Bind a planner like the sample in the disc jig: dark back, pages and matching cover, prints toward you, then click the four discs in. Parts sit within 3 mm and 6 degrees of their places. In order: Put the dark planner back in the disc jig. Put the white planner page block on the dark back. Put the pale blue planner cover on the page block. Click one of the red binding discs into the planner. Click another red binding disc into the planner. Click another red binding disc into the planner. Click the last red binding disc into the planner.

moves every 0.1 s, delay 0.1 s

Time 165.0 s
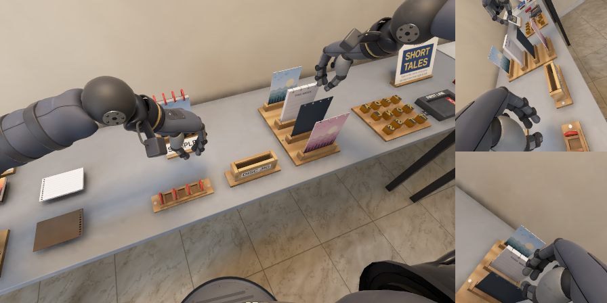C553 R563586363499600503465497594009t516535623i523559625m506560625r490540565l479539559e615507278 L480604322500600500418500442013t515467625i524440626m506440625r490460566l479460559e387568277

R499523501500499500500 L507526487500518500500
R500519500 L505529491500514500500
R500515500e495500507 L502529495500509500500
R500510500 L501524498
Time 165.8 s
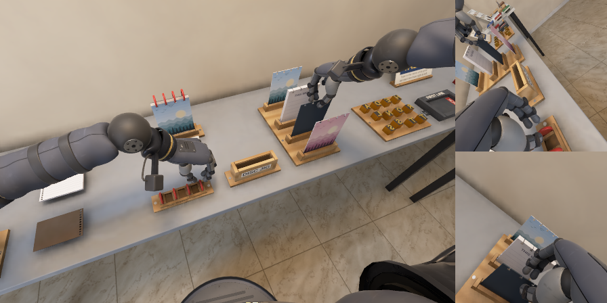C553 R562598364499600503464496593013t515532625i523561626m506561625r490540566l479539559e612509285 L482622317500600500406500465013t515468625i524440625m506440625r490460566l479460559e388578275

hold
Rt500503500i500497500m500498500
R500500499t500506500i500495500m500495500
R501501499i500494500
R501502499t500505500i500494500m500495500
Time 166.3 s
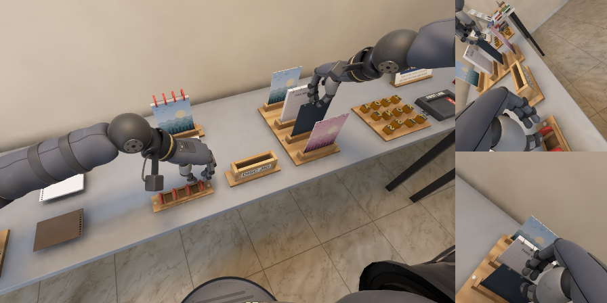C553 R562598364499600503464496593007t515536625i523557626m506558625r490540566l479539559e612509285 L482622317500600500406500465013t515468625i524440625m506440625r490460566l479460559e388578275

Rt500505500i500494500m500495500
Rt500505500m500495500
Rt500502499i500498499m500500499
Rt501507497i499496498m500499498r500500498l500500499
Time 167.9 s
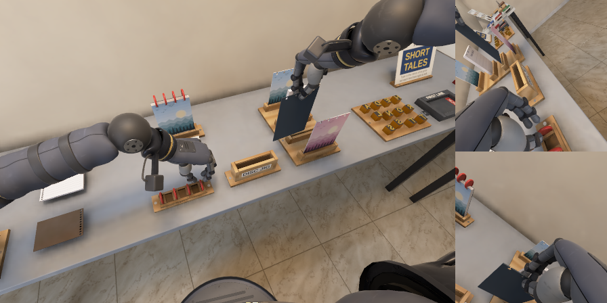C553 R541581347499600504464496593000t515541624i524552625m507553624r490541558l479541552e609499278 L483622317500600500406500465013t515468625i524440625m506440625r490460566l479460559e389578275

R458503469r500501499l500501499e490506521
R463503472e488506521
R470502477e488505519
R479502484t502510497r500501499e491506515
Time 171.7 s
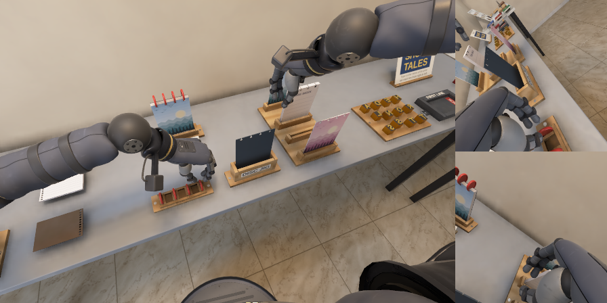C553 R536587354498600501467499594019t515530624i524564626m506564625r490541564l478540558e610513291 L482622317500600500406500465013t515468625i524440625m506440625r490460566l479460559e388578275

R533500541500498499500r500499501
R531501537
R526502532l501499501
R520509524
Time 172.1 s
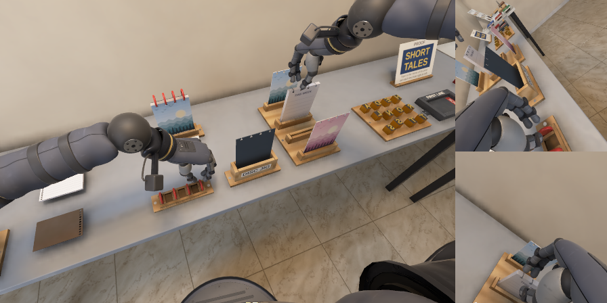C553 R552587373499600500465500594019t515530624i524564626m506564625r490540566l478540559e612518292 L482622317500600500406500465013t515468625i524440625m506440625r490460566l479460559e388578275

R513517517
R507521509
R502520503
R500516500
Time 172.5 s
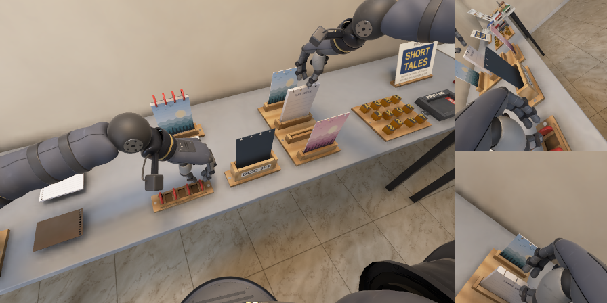C553 R557593379500600500465500594019t515530624i524564626m506564625r490540566l479539560e611521295 L482622317500600500406500465013t515468625i524440625m506440625r490460566l479460559e388577275

R500510499
R499504499
hold
hold
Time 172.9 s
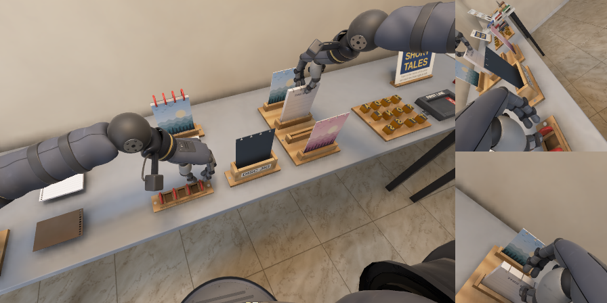C553 R557598380499600500465500594019t515530624i524564626m506564625r490540566l479539560e611522296 L482622317500600500406500465013t515468625i524440625m506440625r490460566l479460559e388578275

hold
R501500499t500505500i500494499m500496500
R501501499
Ri500494500m500496500
Rt500504500i500496500m500496500
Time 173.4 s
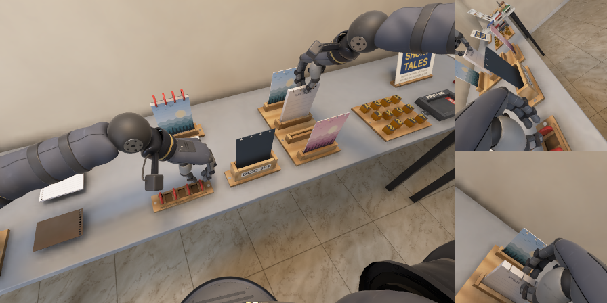C553 R557599379500600500465500594011t515534624i524559625m506560625r490540566l479539560e611522296 L482622317500600500406500465013t515468625i524440625m506440625r490460566l479460559e388578275

Rt500504500i500496500m500496500
Rt500499500i499500500m500496500
Rt500501500i499499500m500501500
Rt501509497i499496498m500498498l500500499
Rt502517494i499492497m500495497r500500497l500500497
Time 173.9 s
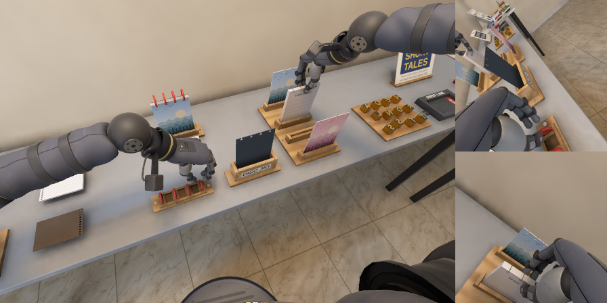C553 R557599379500600500465500594008t515533625i524557626m506557625r490540566l479539560e611523296 L482622317500600500406500465013t515468625i524440625m506440625r490460566l479460559e388578275

Rt502521492i498490496m499491496l501500497
R500498500t502519493i498490496r500500497
R500496500r500500497l501501497
R500489500r500500497
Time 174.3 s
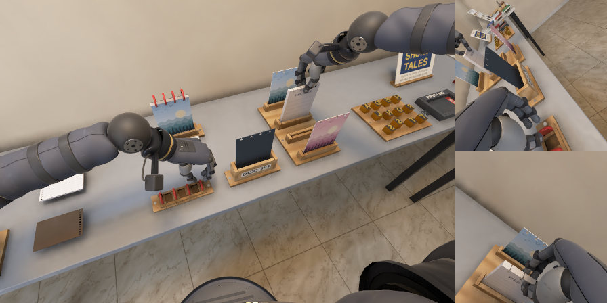C553 R557598379500600500465500594005t515537624i524556625m506557625r490540563l479539557e611522296 L482622317500600500406500465013t515468625i524440625m506440625r490460566l479460559e388578275

R499480499r500500497
R497466497500499500500r500500497l500500498
R495455492
R488453483r500501498l500500498
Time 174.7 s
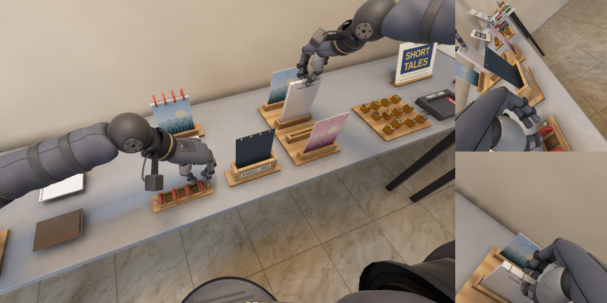C553 R556590379500600500465500594005t515537624i524556625m506557625r491540560l479540554e611520294 L482622317500600500406500465013t515468625i524440625m506440625r490460566l479460559e388577275

R481458473
R476463466
R474466464r499501499l500501499e502485486
R474468463
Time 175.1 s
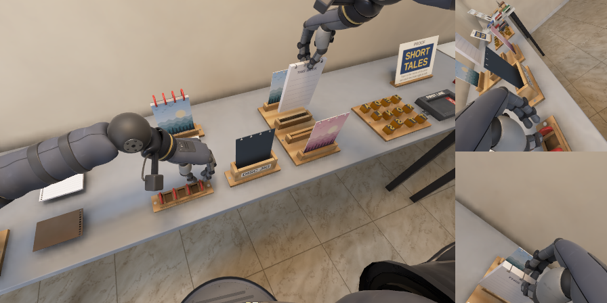C553 R549572369500600501464499593005t515537624i524556625m506557625r491541558l479540552e613513287 L482622317500600500406500465013t515468625i524440625m506440625r490460566l479460559e388578275

R474469463
R473471461r500501499l500501499
R473473459
R474479456
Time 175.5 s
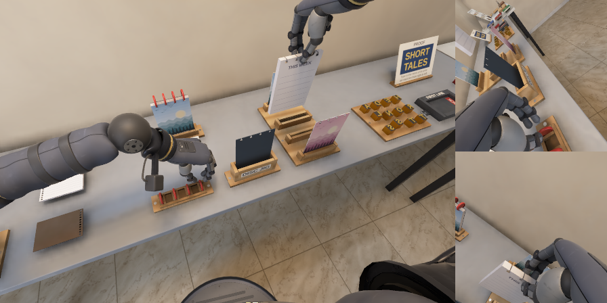C553 R538559352500600501465499593005t515537624i524556625m506557625r490541557l479541551e612506281 L482622317500600500406500465013t515468625i524440625m506440625r490460566l479460559e388578275

R475487454i498490496r500501499
R477496454
R479505458e493488493
R483519471e491492501
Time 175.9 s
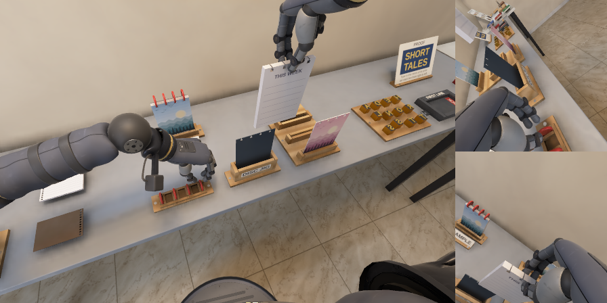C553 R527553333500600501465499593005t515537624i524556625m506557625r490542556l478542551e609498276 L482622317500600500406500465013t515468625i524440625m506440625r490460566l479460559e388578275

R487531486e489496509
R491541499e488500517
R495545508e487504523
R497541510e488507523
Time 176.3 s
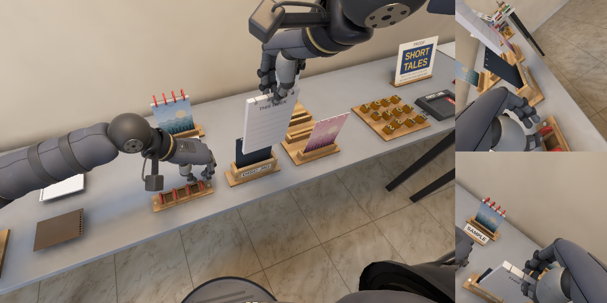C553 R521565325500600500465500593005t515537624i524556625m506557625r490543556l478542551e605496279 L482622317500600500406500465013t515468625i524440625m506440625r490460566l479460559e388578275

R497533508e493512523
R498523504e498515519
R499514503e500513513
R500506501e500507506
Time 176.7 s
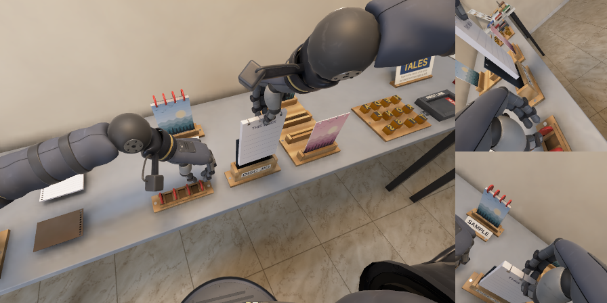C553 R520580328500600500464500593005t515537624i524556625m506557625r490543556l478542551e602501288 L482622317500600500406500465013t515468625i524440625m506440625r490460566l479460559e388578275

R500501500e500503502
hold
hold
R499503503501502500500
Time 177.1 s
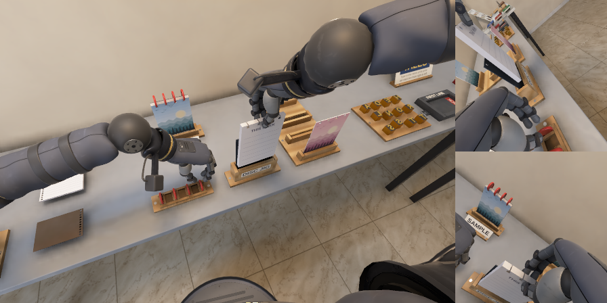C553 R520582329500600500464500593005t515537624i524556625m506557625r490543556l478542551e602502290 L482622317500600500406500465013t515468625i524440625m506440625r490460566l479460559e388578275

R498508505502503500500
R498512503e495508511
R499514501e500516513
R500518500501501500500e500517514
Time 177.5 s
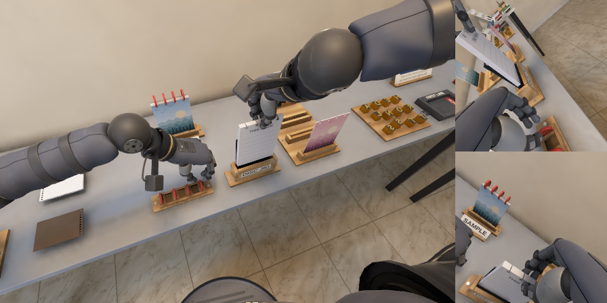C553 R519585330500600502467498594005t515537624i524556625m506557625r490543556l478542551e600504293 L482622317500600500406500465013t515468625i524440625m506440625r490460566l479460559e388578275

R500521499
R500518499
R500512499
R500506499501500501500
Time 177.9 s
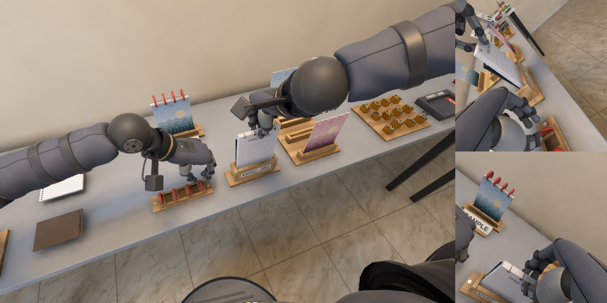C553 R519593330500600503468497595005t515537624i524556625m506557625r490543556l478542551e599509298 L482622317500600500406500465013t515468625i524440625m506440625r490460566l479460559e388578275

R500502500
R500500500500500500500
hold
hold
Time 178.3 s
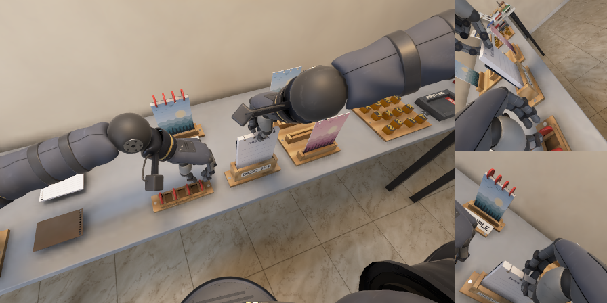C553 R519595330499600503468497595005t515537624i524556625m506557625r490543556l478542551e599510299 L482622317500600500406500465013t515468625i524440625m506440625r490460566l479460559e388578275

R500500500t502514495i498492497m500494497
R500501500t501505499i499497499m500498499
Rt500499500i500501500m500501500
R500499500t500498500i500502500m500502500
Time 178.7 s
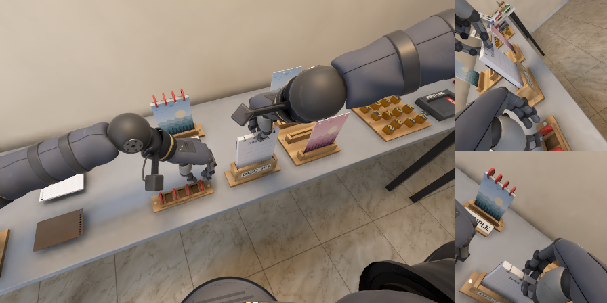C553 R519595330500600503468497595005t515536624i524556625m506557625r490543556l478542551e599510299 L482622317500600500406500465013t515468625i524440625m506440625r490460566l479460559e388578275

R500492501t500497500i500503500m500503500
R501484503t500497500i500503500m500503500
R505481510i500504500m500503500r500500503l500499503
R510483520r500499503
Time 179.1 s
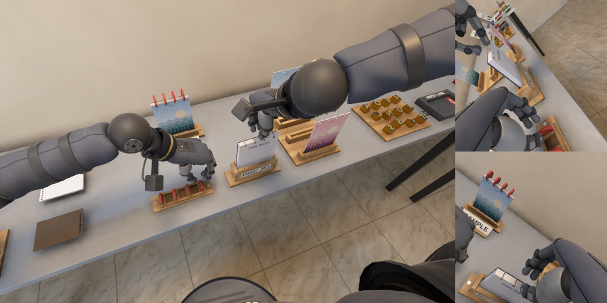C553 R519592331500600503468497595012t514533624i524559625m506560625r490543556l478542551e600509298 L482622317500600500406500465013t515468625i524440625m506440625r490460566l479460559e388578275

R515490534500499500500i500502500m500502500r500498507l501498506
R518496544r500499504l500499504
R520500548r500499503l500500503e507512502
R521500549r500500502l500500502
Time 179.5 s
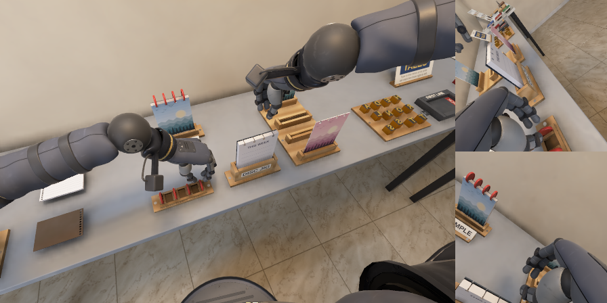C553 R525587344499600503467497594016t514532624i524562625m506563625r490541562l479540556e604509294 L482622317500600500406500465013t515468625i524440625m506440625r490460566l479460559e388578275

R521500549
R521499549501499500500r500500502l500500502
R520499549r500500502
R520500549l501500501
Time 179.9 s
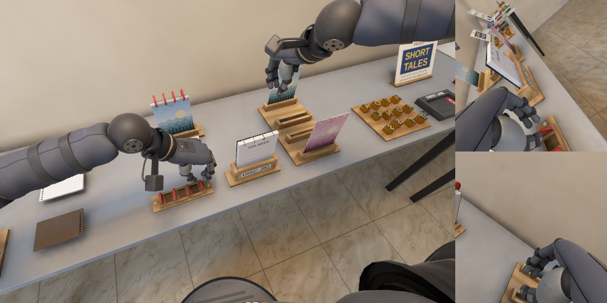C553 R534587366499600503466497594016t514531624i524562625m506563625r490541564l478540558e605513297 L482622317500600500406500465013t515468625i524440625m506440625r490460566l479460559e388578275

R520500549r500500502
R520499548501499501500
R519500544
R517502538
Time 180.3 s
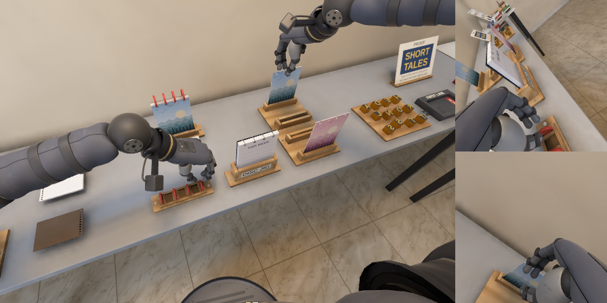C553 R542587387499600503465497594016t514531624i524562625m506563625r490541566l479540559e601518303 L482622317500600500406500465013t515468625i524440625m506440625r490460566l479460559e388578275

R512510529
R508517520
R505520511
R502519504
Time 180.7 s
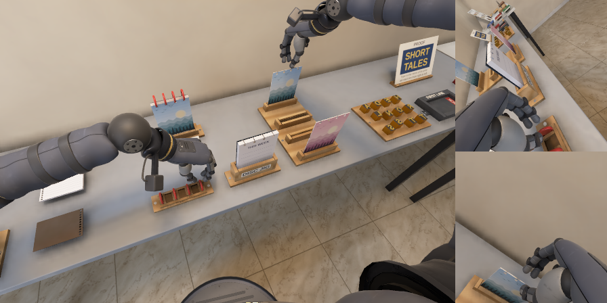C553 R548592401498600503465496594016t514531624i524562625m506563625r490541566l479540559e596526309 L482622317500600500406500465013t515468625i524440625m506440625r490460566l479460559e388578275

R500515500
R499510499
hold
R500501500
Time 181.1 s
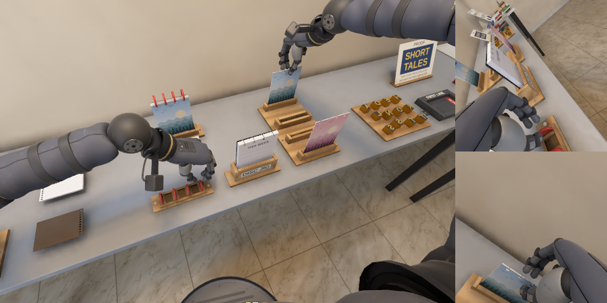C553 R548598401498600504465496594016t514531624i524562625m506563625r490541566l479540559e596528310 L482622317500600500406500465013t515468625i524440625m506440625r490460566l479460559e388578275

hold
hold
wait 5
R500501499t501503500i500497500m500498500
R501501499t501505500i500496500m500496500
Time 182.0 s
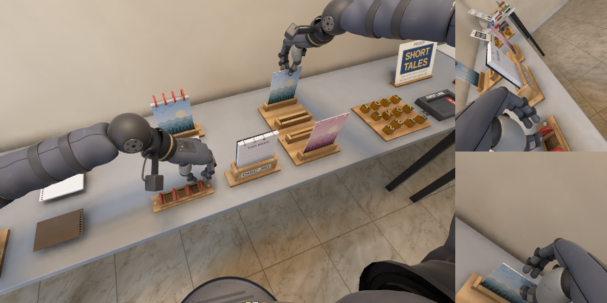C553 R548598401498600504465496594016t514531624i524562625m506563625r490541566l479540559e596528310 L482622317500600500406500465013t515468625i524440625m506440625r490460566l479460559e388578275

Ri500496500
R500500500t500504500i500495500m500496500
Rt500504500i500495500m500496500
Rt500504500i500495500m500496500
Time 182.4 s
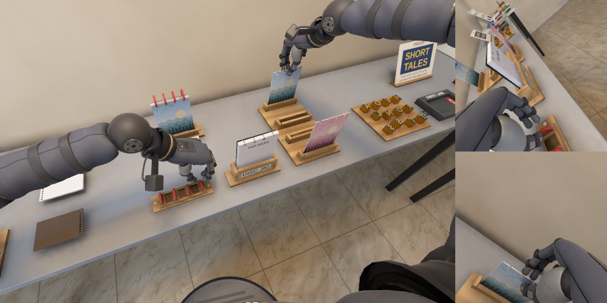C553 R549598401498600504465496594007t515536624i524558625m506559625r490541566l479540559e596528310 L482622317500600500406500465013t515468625i524440625m506440625r490460566l479460559e388578275

Rt500504500i500495500m500496500
R500499500t500504500i500496500m500496500
R500492500t499500500i499500500m500496500
R500481499t500504499i499498499m500500499
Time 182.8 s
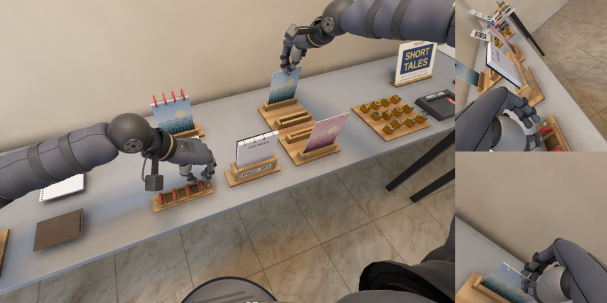C553 R549598401498600504465496594000t515539625i524553626m506554625r490541566l479540559e596528310 L482622317500600500406500465013t515468625i524440625m506440625r490460566l479460559e388578275

R499466496t501509497i499496498m500499498r500500498l500500499
R497456491t501513496i499494498m500497498r500500497l500500497
R493455478t501512496i499494498m500495498
R490462465r500500497
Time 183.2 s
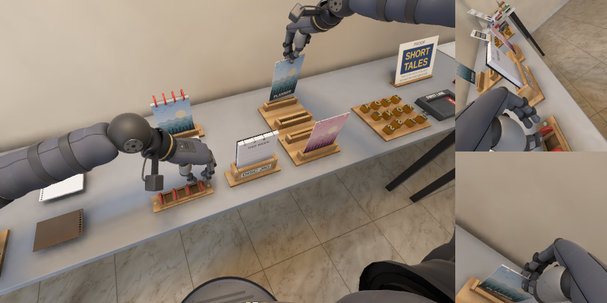C553 R548586399498600504465496594000t515541624i524553625m506555625r490541565l479540558e598523307 L482622317500600500406500465013t515468625i524440625m506440625r490460566l479460559e388578275

R488469457i498493498r500500497l501500498e518481476
R487473453l501501498
R486475451r500500497l500501498
R486475451l500500498
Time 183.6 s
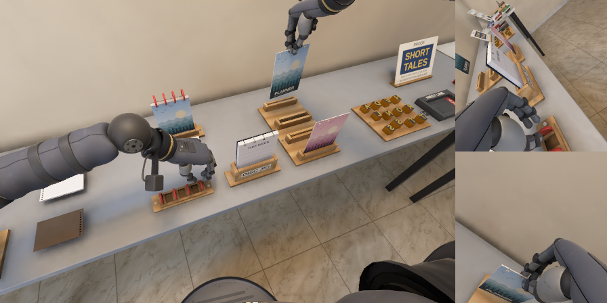C553 R543571382498600505465495594000t515541625i524552626m506554625r491540561l479540555e605514297 L482622317500600500406500465013t515468625i524440625m506440625r490460566l479460559e388578275

R486475451r499500497l500500498
R486476451
R485477451r500501498l500501498
R484478450
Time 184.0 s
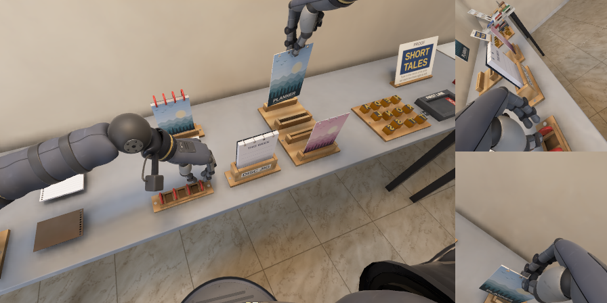C553 R537561361498600505465495594000t515541625i524552626m506554625r490540558l479540553e610508286 L482622317500600500406500465013t515468625i524440625m506440625r490460566l479460559e388578275

R482483449e504491484
R480489449r499501499l500501499
R479496450
R479504454
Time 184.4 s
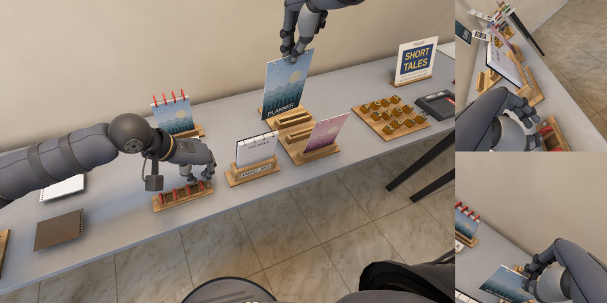C553 R530553340498600505465495594000t515541625i524552626m506554625r490541557l478541551e612503279 L482622317500600500406500465013t515468625i524440625m506440625r490460566l479460559e388578275

R483517466t502512496r500501499
R487530480
R491541495e490502517
R495547504
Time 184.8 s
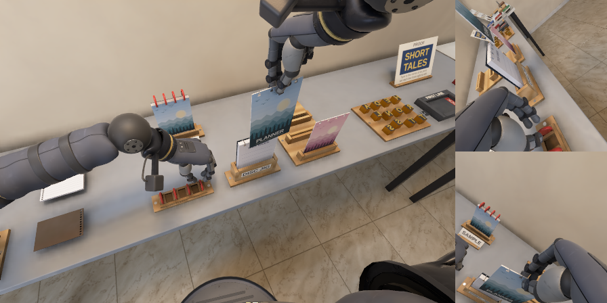C553 R522560325499600505465495594000t515541625i524552626m506554625r490542556l478542551e609498277 L482622317500600500406500465013t515468625i524440625m506440625r490460566l479460559e389578275

R497543507
R498535506
R498524504
R499515502
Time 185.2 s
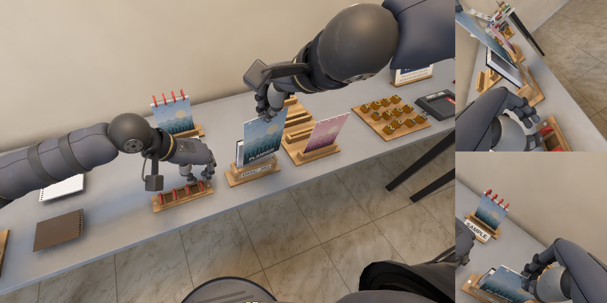C553 R520578327498600504465496594000t515541625i524552626m506554625r490542556l478542551e604501286 L482622317500600500406500465013t515468625i524440625m506440625r490460566l479460559e388578275

R500507501
hold
hold
hold
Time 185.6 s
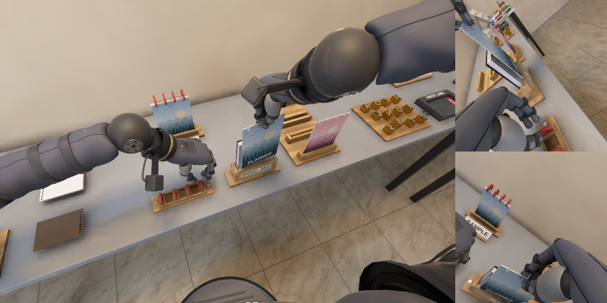C553 R520582327498600504465496594000t515541625i524552626m506554625r490542556l478542551e603502289 L482622317500600500406500465013t515468625i524440625m506440625r490460566l479460559e388578275

hold
R499502503500504502500
R498506507500508504500
R498509506500507503500
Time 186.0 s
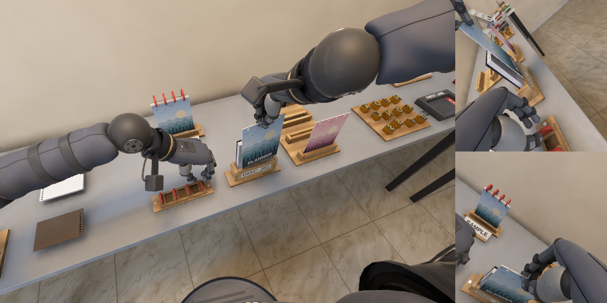C553 R520582328497600504467495594000t515541625i524552626m506554625r490542556l478542551e603502289 L482622317500600500406500465013t515468625i524440625m506440625r490460566l479460559e388578275

R499511502
R501514498501500501500
R502516496502500501500
R502517496502500501500
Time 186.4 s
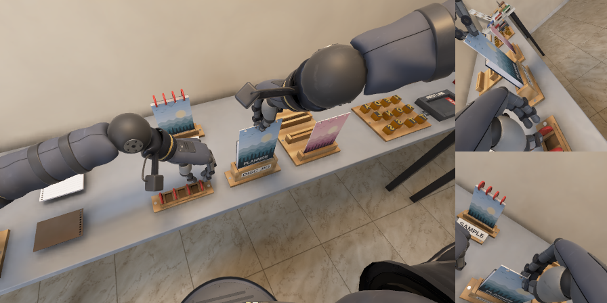C553 R520588329494600505473494596000t515541625i524552626m506554625r490542556l478542551e601505294 L482622317500600500406500465013t515468625i524440625m506440625r490460566l479460559e389578275

R501516497502500501500
R501513497503500501500
R501509497
R501505498
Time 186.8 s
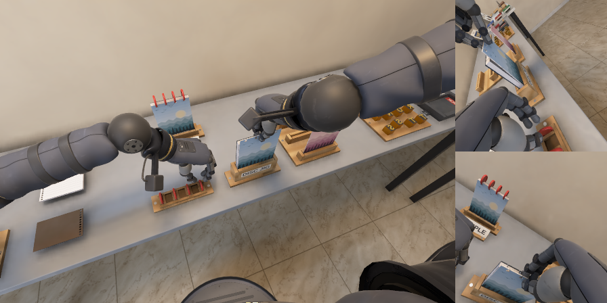C553 R520594328493599509473490596000t515541625i524552626m506554625r490542556l478542551e601509297 L482622317500600500406500465013t515468625i524440625m506440625r490460566l479460559e388578275

R500502499501500500500
R500500500
hold
R500500500t501509497i499496498m499496498
